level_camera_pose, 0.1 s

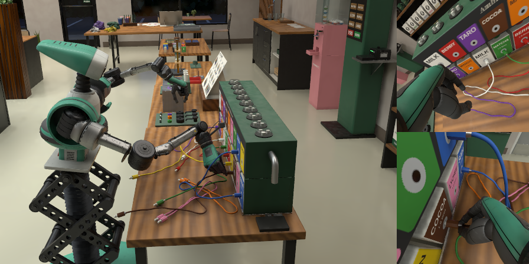R 106 813 1632, 54 83 14, -6 20 -98, 0, tips 12 43 123, 15 58 127, 6 45 63, -10 43 56, -22 41 51. L -102 611 2064, 1 100 -1, -98 1 -21, 13, tips 15 -27 124, 15 -67 125, 7 -43 74, -10 -41 66, -21 -39 60. Base. Camera 875, -1 36 93, 100 2 0
R527703658554583514494520402000t500500500i500500500m500500500r500500500l500500500 L475653766501600499402501479013t500500500i500500500m500500500r500500500l500500500 B500500500

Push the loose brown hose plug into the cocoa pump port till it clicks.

R530703659555582515496521402000t506521491i506470486r500501500
